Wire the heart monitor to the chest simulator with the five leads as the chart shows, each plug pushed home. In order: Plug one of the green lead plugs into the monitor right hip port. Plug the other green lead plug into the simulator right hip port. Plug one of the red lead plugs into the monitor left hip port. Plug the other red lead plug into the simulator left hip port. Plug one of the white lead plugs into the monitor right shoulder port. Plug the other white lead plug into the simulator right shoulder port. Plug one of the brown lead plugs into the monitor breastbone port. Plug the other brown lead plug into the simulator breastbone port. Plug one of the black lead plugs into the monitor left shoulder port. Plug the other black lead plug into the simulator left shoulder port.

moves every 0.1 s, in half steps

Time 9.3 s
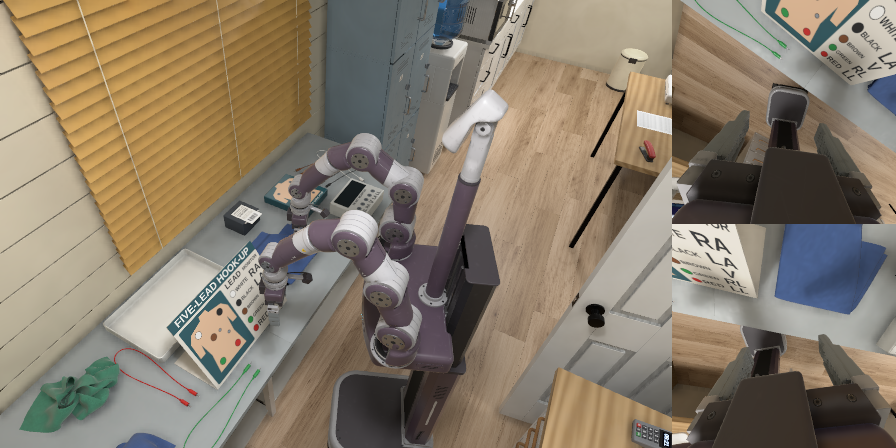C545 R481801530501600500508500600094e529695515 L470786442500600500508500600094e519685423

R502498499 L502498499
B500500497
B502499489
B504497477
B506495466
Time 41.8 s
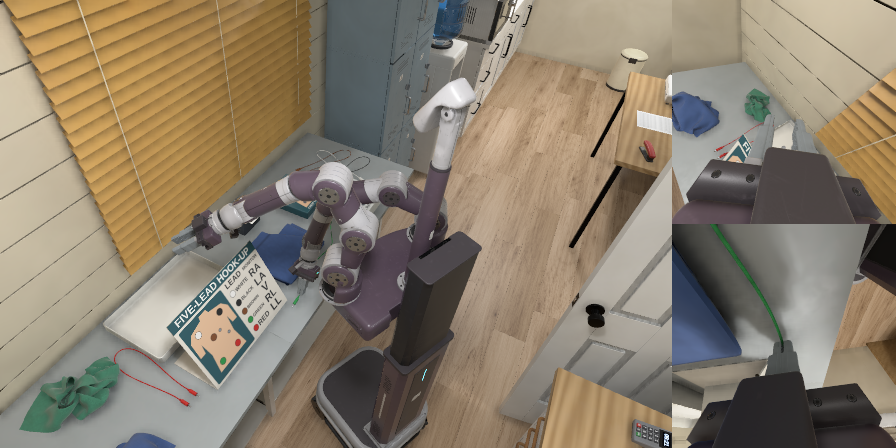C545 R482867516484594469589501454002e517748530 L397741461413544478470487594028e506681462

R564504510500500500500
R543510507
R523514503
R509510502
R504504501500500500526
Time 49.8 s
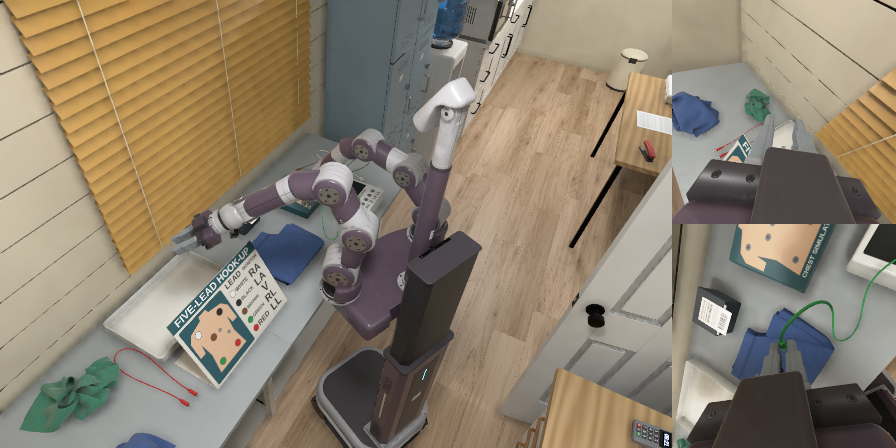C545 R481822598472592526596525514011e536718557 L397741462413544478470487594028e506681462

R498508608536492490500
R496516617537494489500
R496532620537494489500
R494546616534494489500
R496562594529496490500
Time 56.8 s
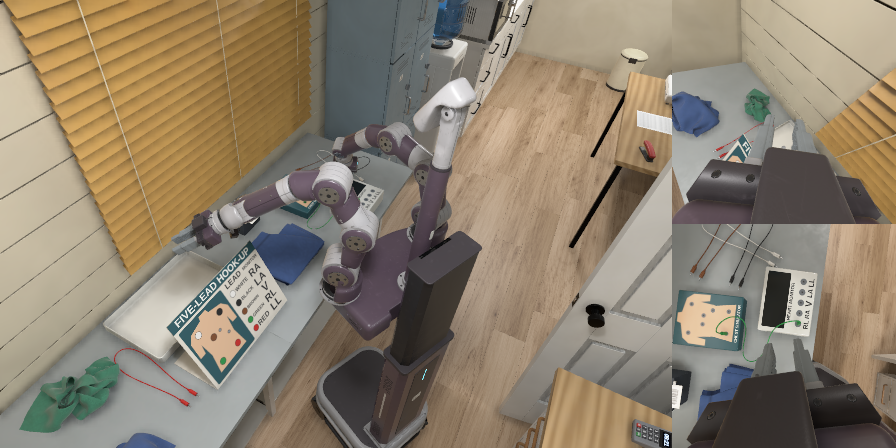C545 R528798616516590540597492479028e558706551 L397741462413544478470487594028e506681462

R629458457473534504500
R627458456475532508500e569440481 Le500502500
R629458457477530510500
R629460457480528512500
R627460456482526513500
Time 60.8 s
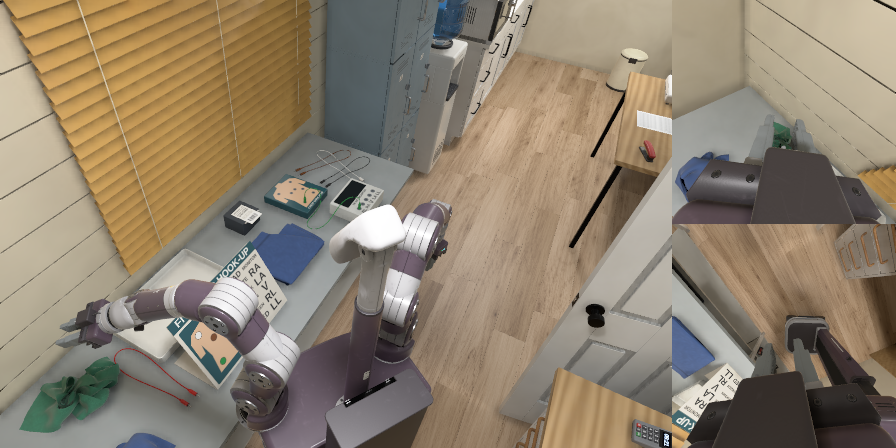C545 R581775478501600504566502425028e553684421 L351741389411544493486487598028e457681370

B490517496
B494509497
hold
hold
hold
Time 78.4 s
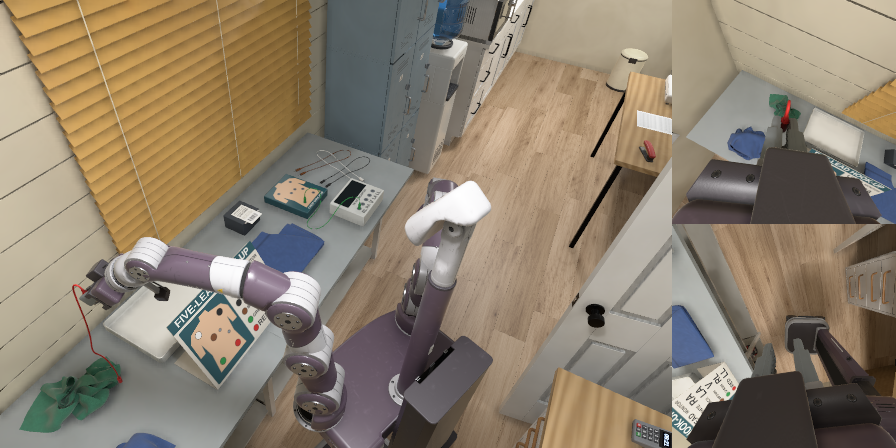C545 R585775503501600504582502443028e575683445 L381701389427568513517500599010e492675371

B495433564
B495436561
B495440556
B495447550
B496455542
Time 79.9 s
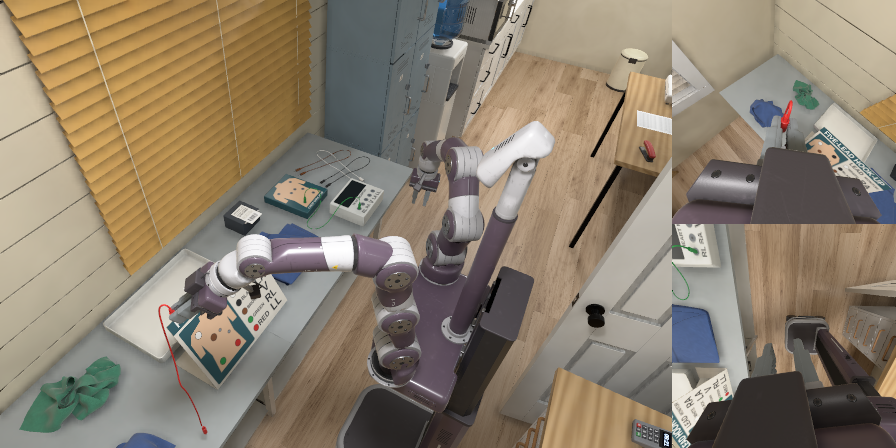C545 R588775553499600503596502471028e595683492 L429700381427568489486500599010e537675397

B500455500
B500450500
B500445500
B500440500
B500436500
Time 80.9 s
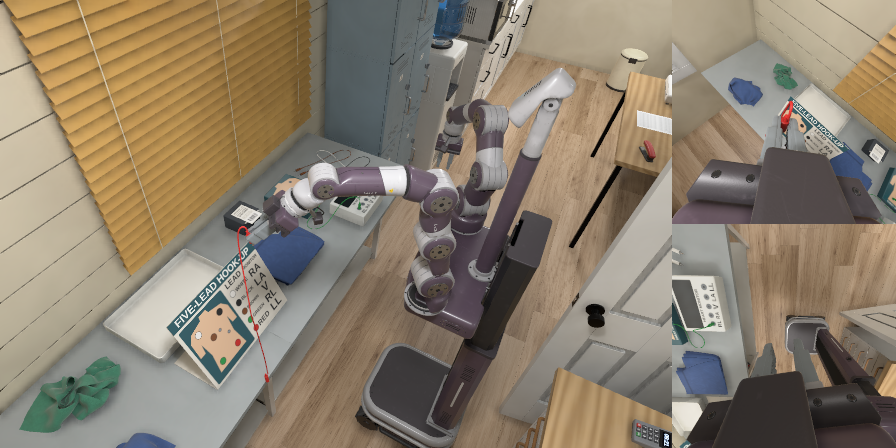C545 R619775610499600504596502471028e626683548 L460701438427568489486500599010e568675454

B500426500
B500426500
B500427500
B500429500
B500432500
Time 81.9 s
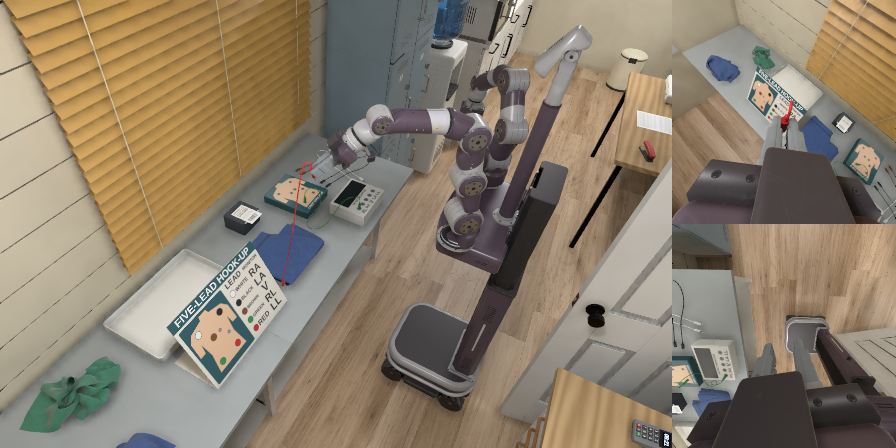C545 R654775672499600503596502471028e661683610 L495700501427568489486500599010e603675515

B500459499
B500465500
B500472500
B500479500
B500486500
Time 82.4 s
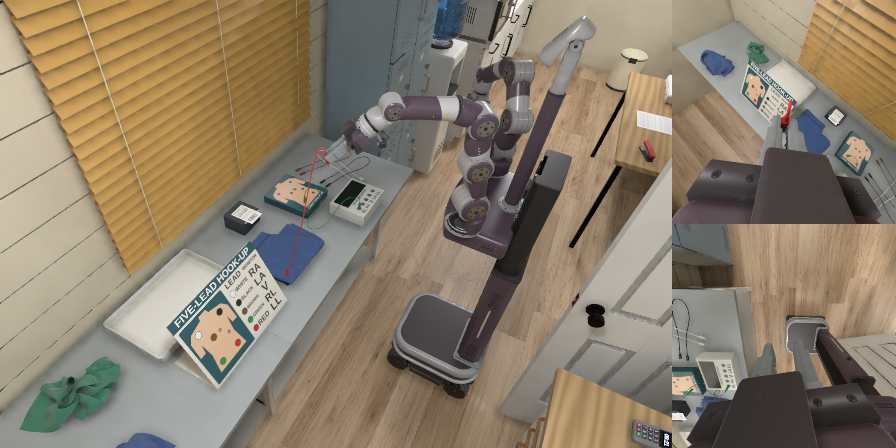C545 R663775687499600503596502471028e669683625 L503700516427568489486500599010e611675531

B500493500
hold
hold
hold
hold
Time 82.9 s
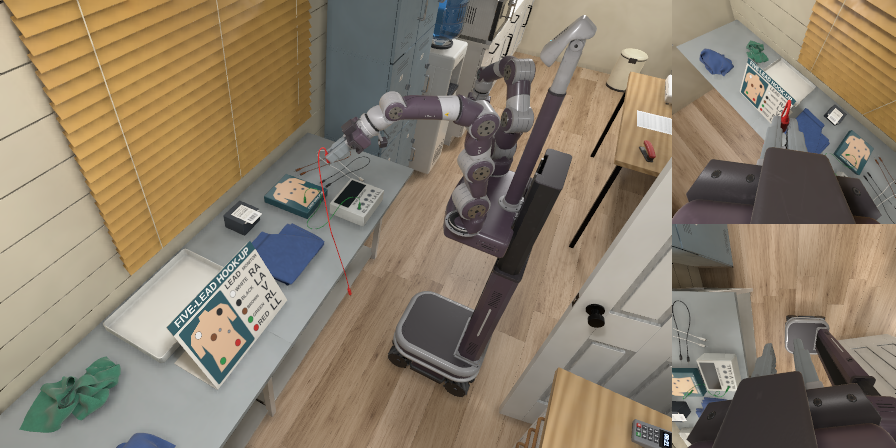C545 R663775688499600504596502471028e670683627 L504701516427568489486500599010e612675532

hold
hold
hold
hold
hold
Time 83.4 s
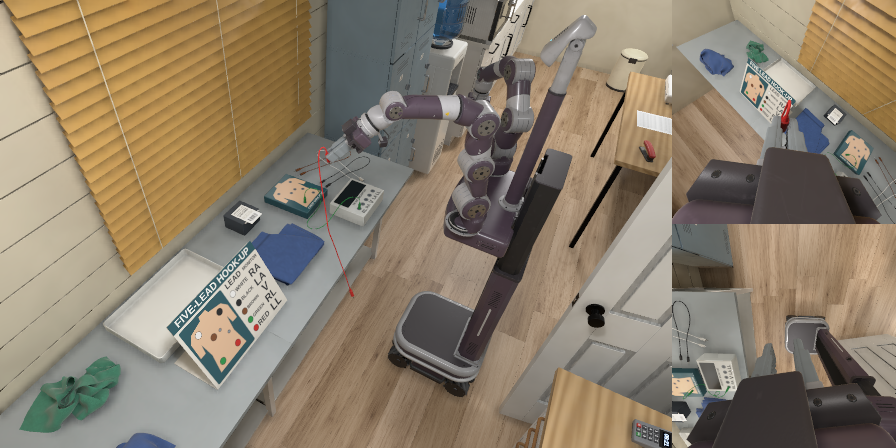C545 R663775688499600503596502471028e670683627 L504701517427568489486500599010e612675532

hold
hold
hold
hold
hold
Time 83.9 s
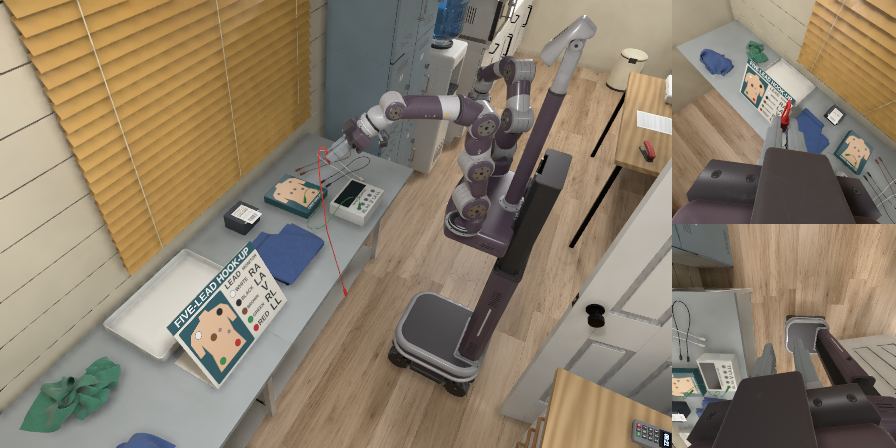C545 R663775688499600503596502471028e670683627 L504701517427568489486500599010e612675532

hold
hold
hold
hold
hold
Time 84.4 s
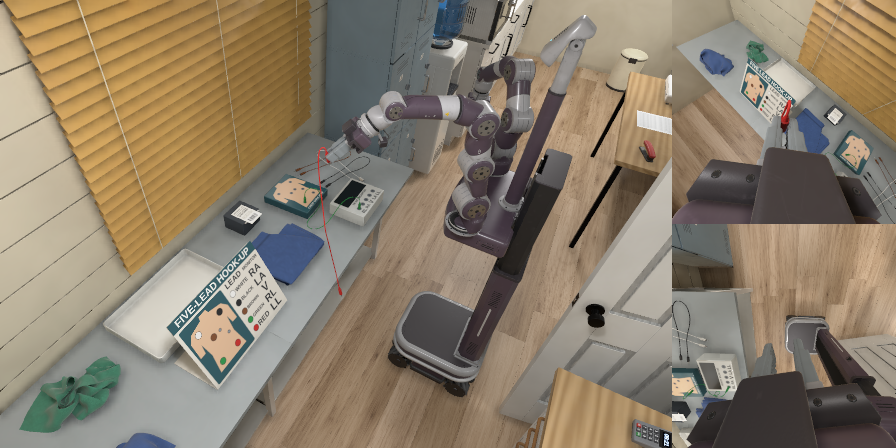C545 R663775688499600503596502471028e670683627 L504701517427568489486500599010e612675532

hold
L503526501
L504556507
L509584520500500496500
L517598534501500490500
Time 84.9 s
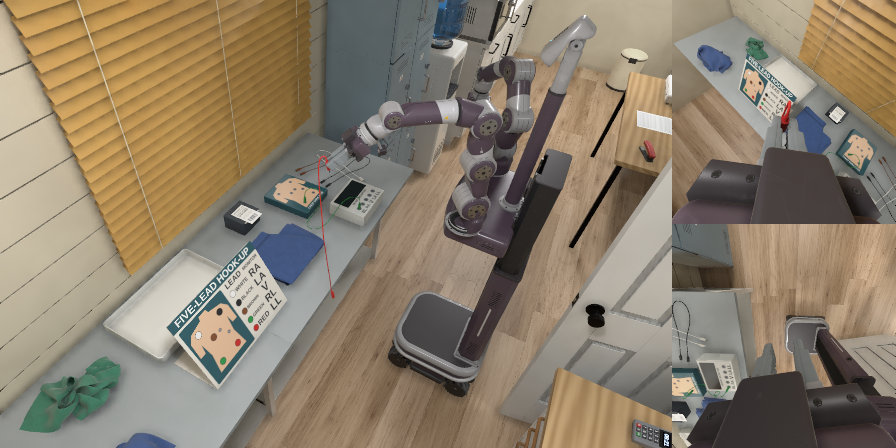C545 R663775688499600503596502471028e670683627 L504711518428568489486501599010e614675533

L525602557500502488500
L532596578501504486500
L538586593499506482500
L543578602497508479500
L546568609493512479500
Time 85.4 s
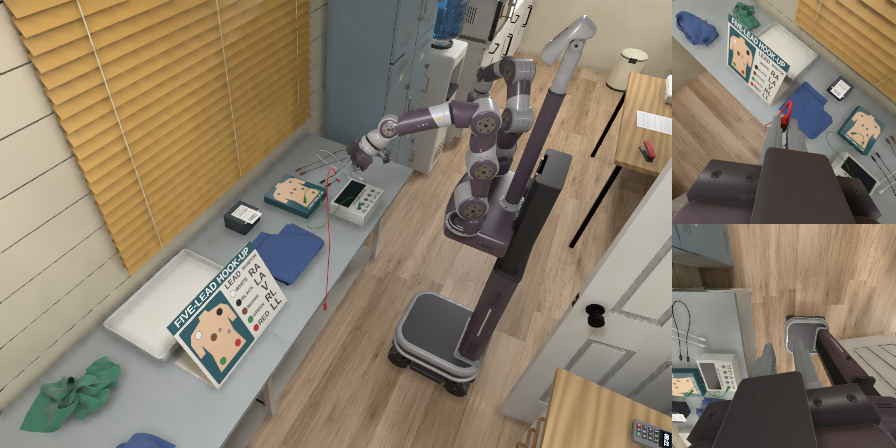C545 R663775688499600504596502471028e670683627 L513736539437577490489504599010e615675536

L547562614490514478500
L548558615487516480500
L548556615484518484500
L546554616483518489500
L545550615484518495500
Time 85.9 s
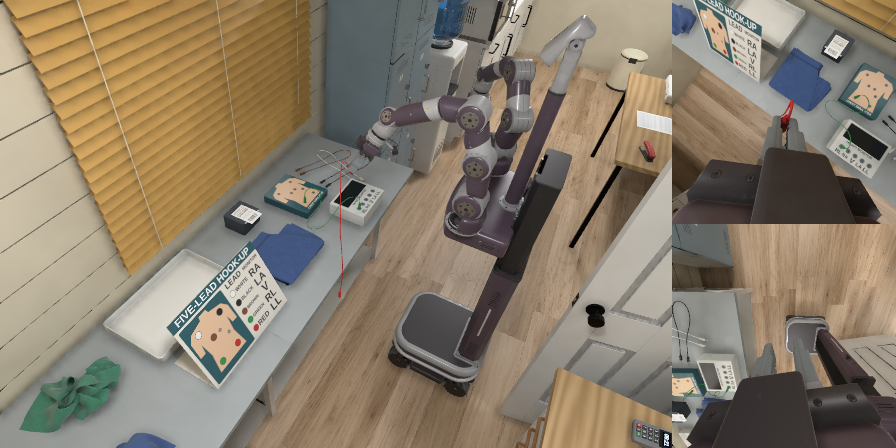C545 R663775688499600504596502471028e670683627 L525752569448584485504519598010e609677544

L545550615486516503500
L545548610490514510500
L542548609495512516500
L540548606502512520500
L539550604505512522500
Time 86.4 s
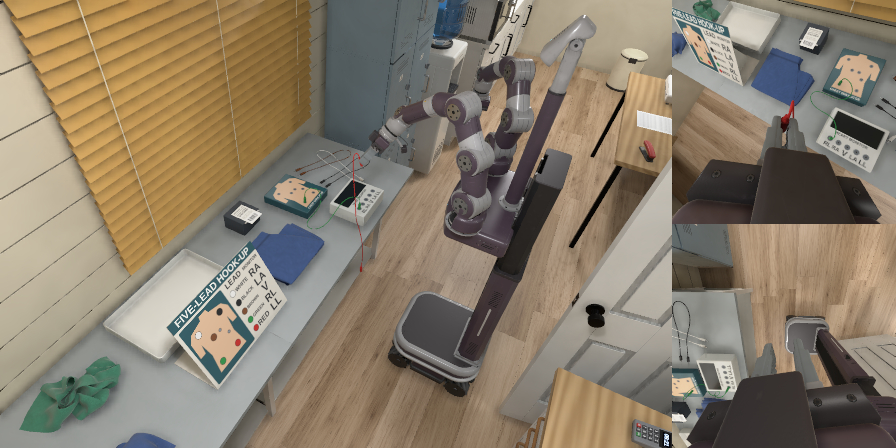C545 R663775689499600504596502471028e670683626 L537765598437576485512529595010e606683560

L538552602508512523500
L538556602512512521500
L537558601516514521500
L536564599518514520500
L535570597520516519500e512562576
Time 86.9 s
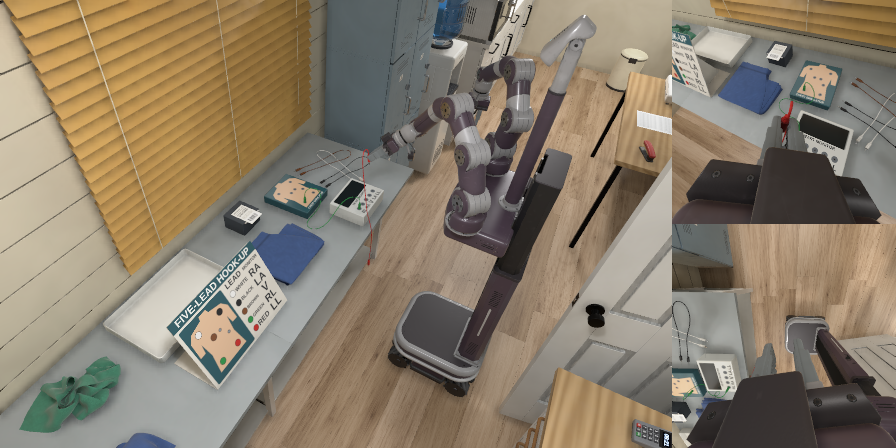C545 R663775689499600503596502471028e670683627 L547780625423563499517522596010e608695580

L534578595520518516500e509570575
L532586592520520512500e509576570
L530596584520522507500
L528604576519522505500
L524612564516522505500
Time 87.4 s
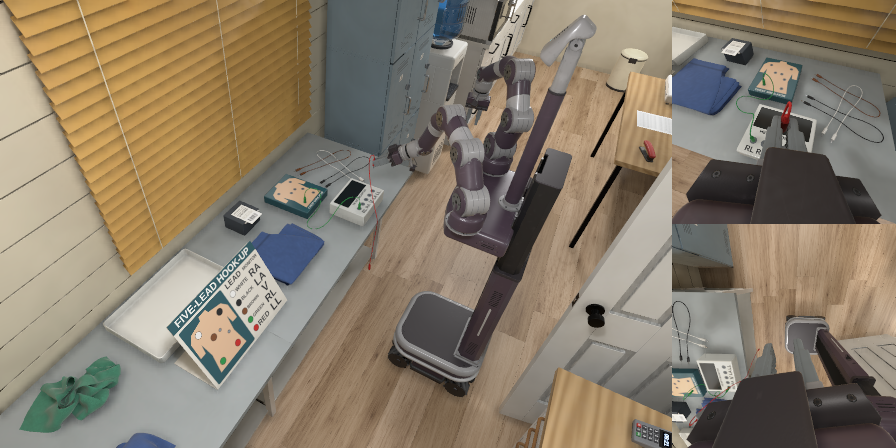C545 R663775689499600503596502471028e670683626 L555804649418554522531509595011e611717599

L521616555515522503500
L516614541512520500500
L511604528509518500500
L507588517506512499500
L502570508504508498500
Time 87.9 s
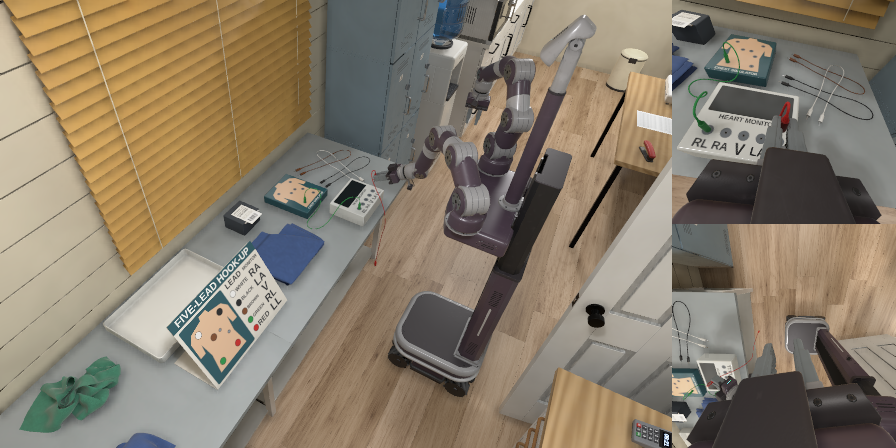C545 R663775689499600503596502471028e670683626 L559833660423550539545501589011e610743606

L499548503
L499530498
L499514498
hold
hold
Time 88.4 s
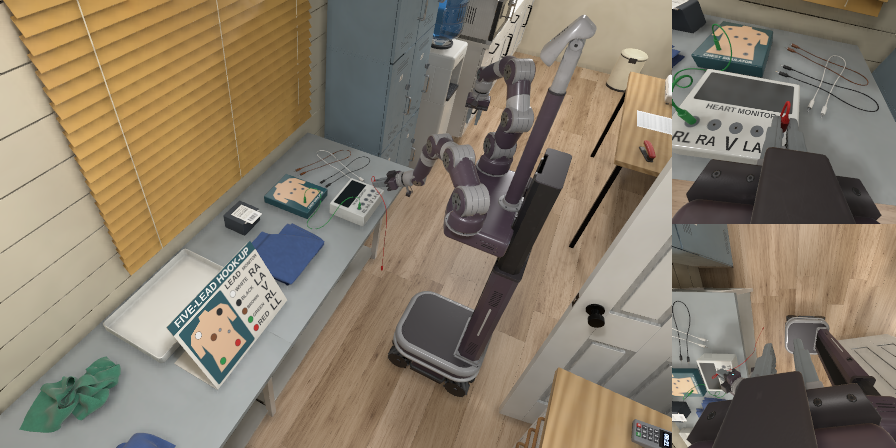C545 R663775689499600503596502471028e670683626 L559841660424551540547500588011e610751607

hold
hold
hold
L498496496
hold
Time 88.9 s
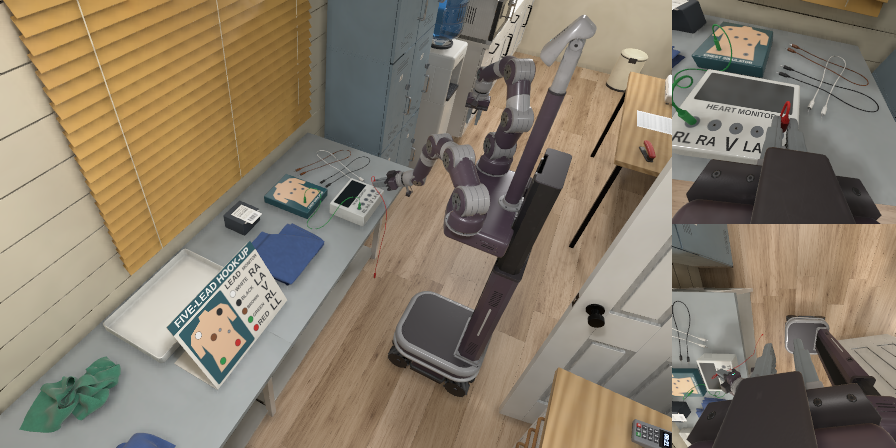C545 R663775689499600503596502471028e670683626 L559841660424551540547500588011e610750607

hold
hold
hold
hold
hold
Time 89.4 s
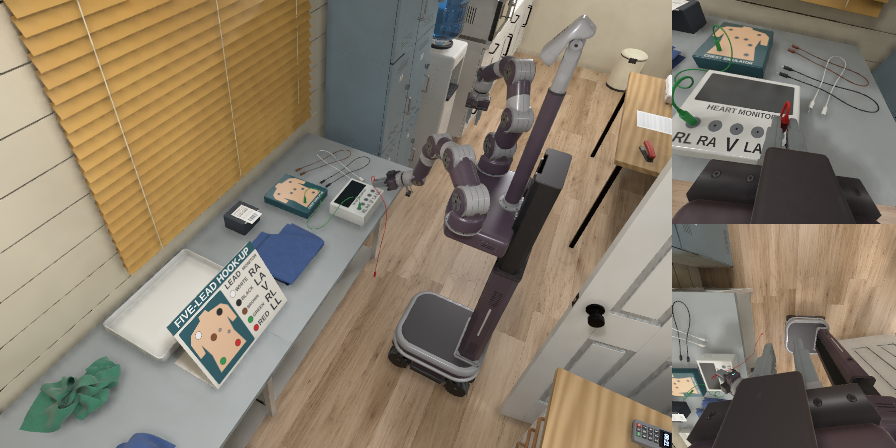C545 R663775689499600503596502471028e670683626 L559841660424550540547500588011e609750607

hold
hold
hold
hold
hold
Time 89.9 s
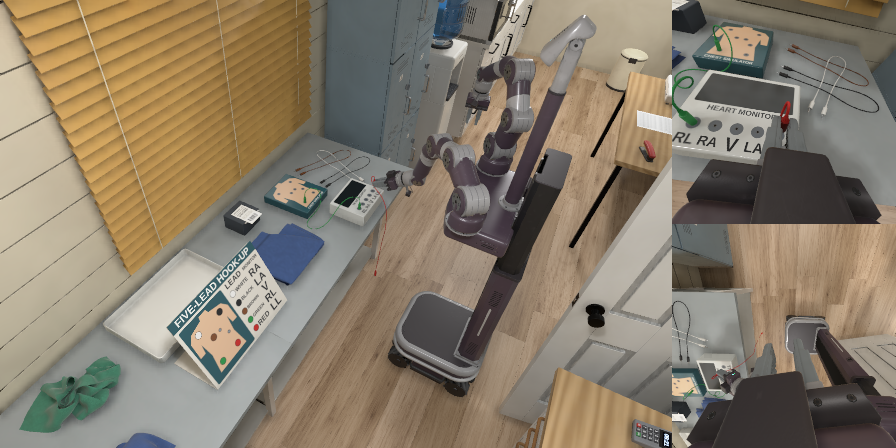C545 R663775689499600503596502471028e670683626 L559841660424550540547500588011e609750607

hold
hold
hold
hold
hold
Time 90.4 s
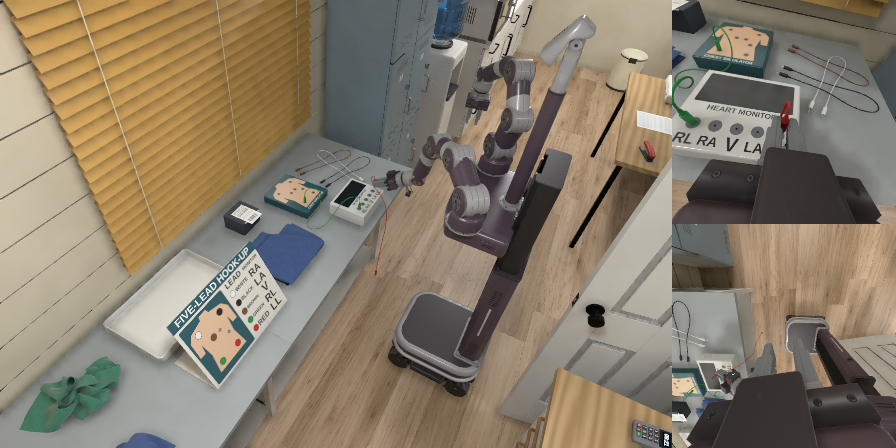C545 R663775689499600503596502471028e670683626 L559841660424550540547500588011e609750607

hold
hold
hold
hold
hold
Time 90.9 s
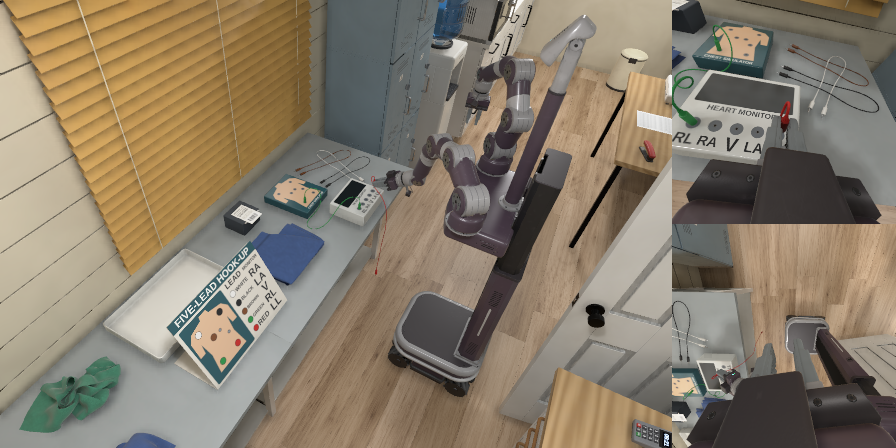C545 R663775689499600503596502471028e670683626 L559841660424550540547500588011e609750607

hold
hold
hold
hold
hold
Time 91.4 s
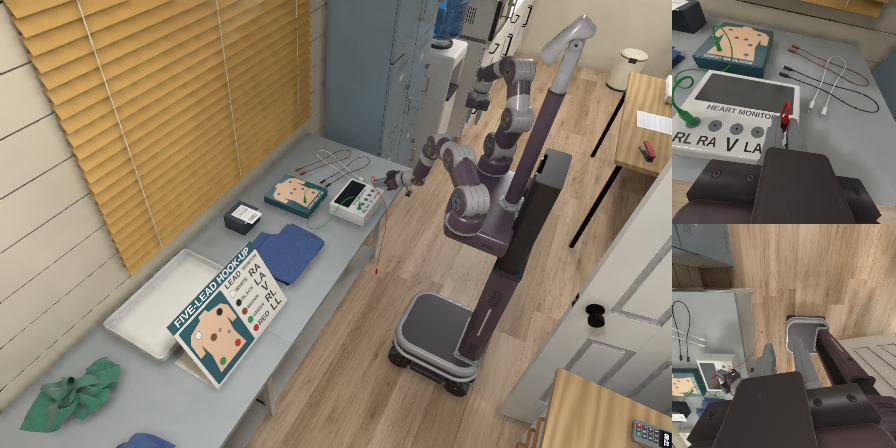C545 R663775689499600503596502471028e670683626 L559841660424550540547500588011e609750607

hold
hold
hold
hold
hold
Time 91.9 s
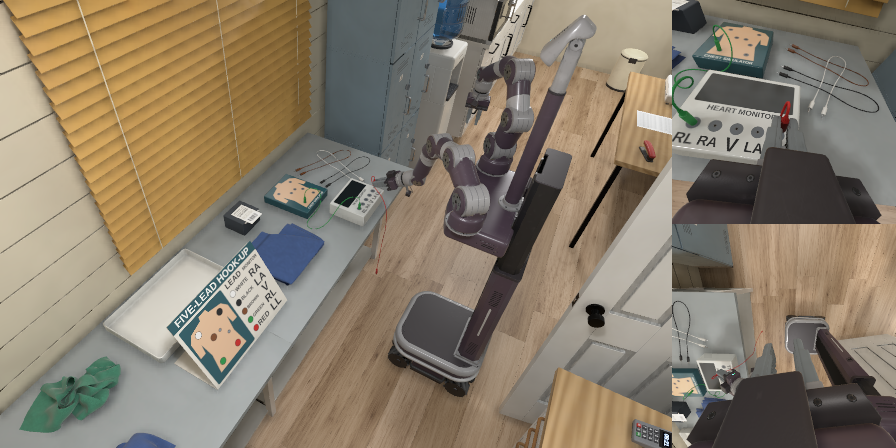C545 R663775689499600503596502471028e670683626 L559841660424550540547500588011e609750607

hold
hold
hold
hold
hold
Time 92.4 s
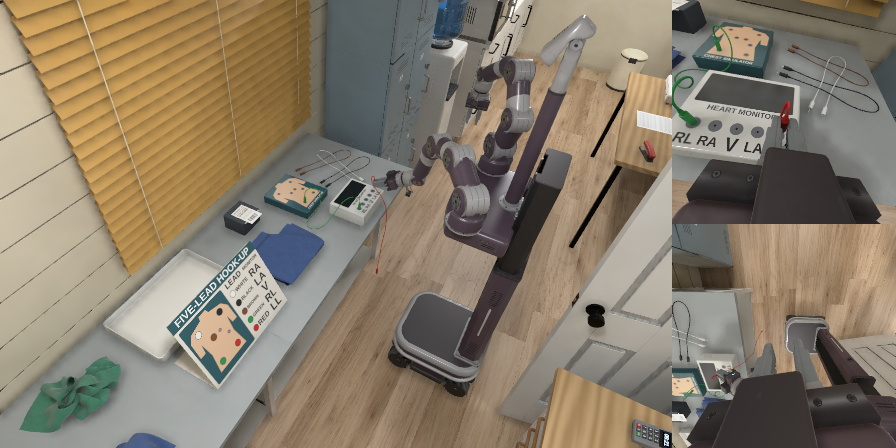C545 R663775689499600503596502471028e670683626 L559841660424550540547500588011e609750607

hold
hold
hold
L510470497501504502500
L522440495500510500500
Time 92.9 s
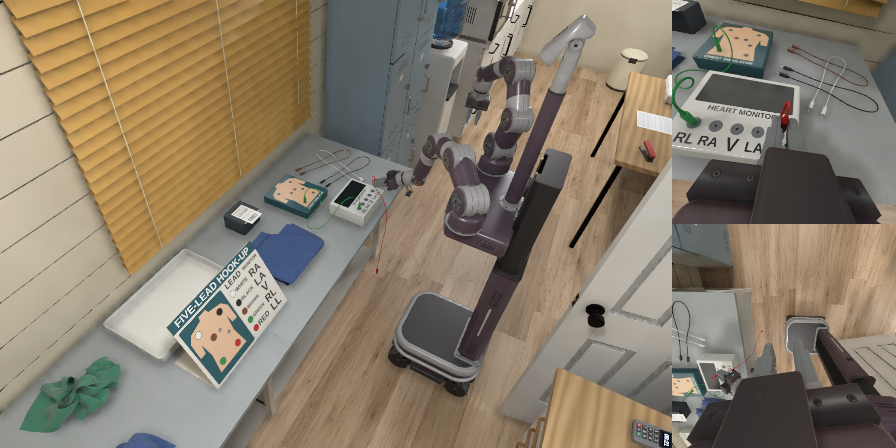C545 R663775689499600503596502471028e670683626 L560839660424550541548500588011e610748607

L536414491499514498500
Re498500501 L545398487499516498500e520392478
Re498500501 L558384484499520498500e526380468
L566378482498522496500
L569376480496522497500
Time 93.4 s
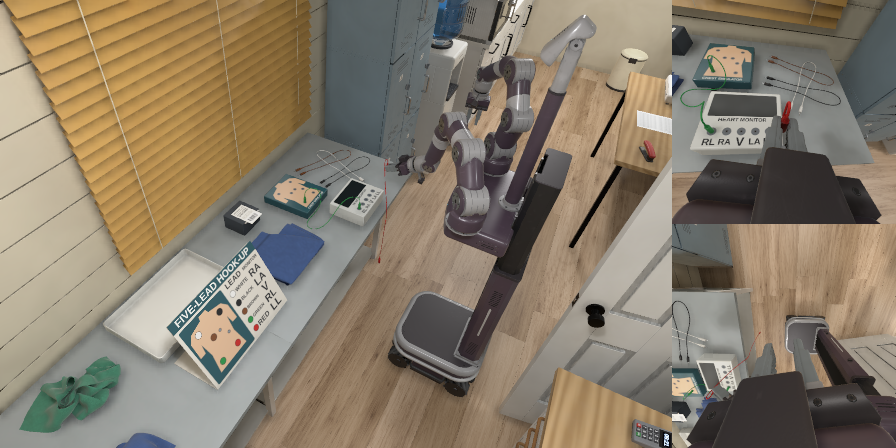C545 R663775689499600503596502471028e670683627 L573812657433552553562500578011e616719598

L572374477496522497500
L573372478496524497500
L570372477496524497500
L566370479495522496500
L563368481497522495500
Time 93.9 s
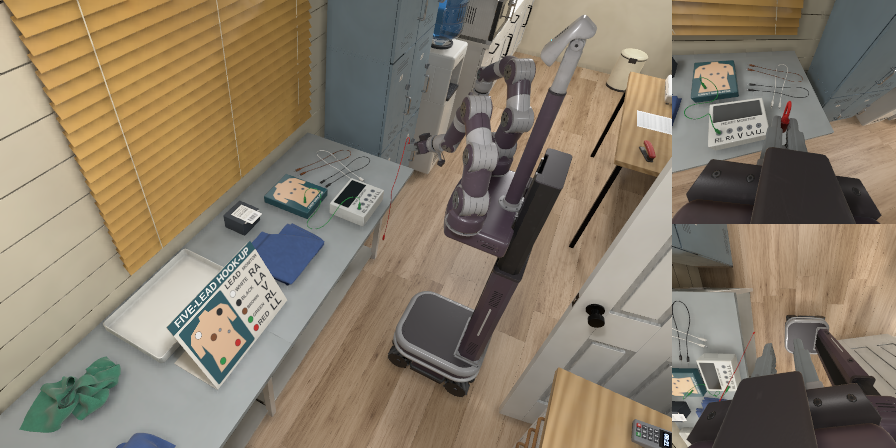C545 R663775689499600503596502471028e670683627 L590782651445555564576501565011e624691574

L555372483498520496500
L544374485497518499500
L533380486497516499500
L524386489499514498500
L510392490502510499500
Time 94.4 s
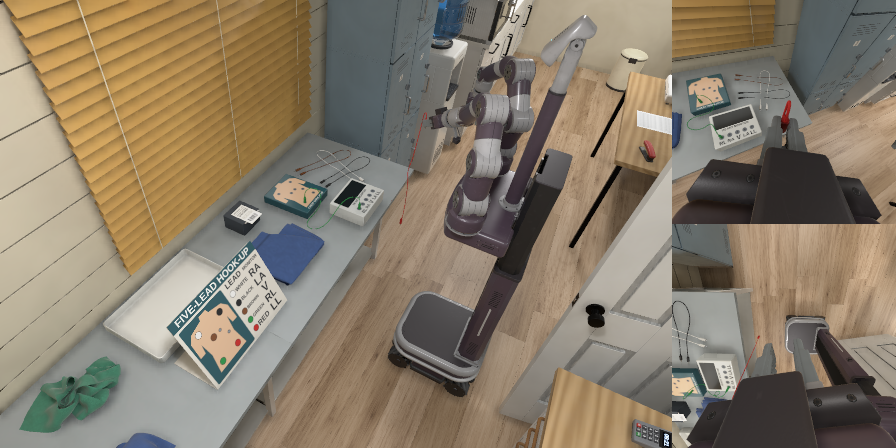C545 R663775689499600503596502471028e670683627 L602747647458558570586500551011e625677548

L500396488501508502500
L492396486501506502500
L482394485503504501500
L464392481
L446390477504498503500
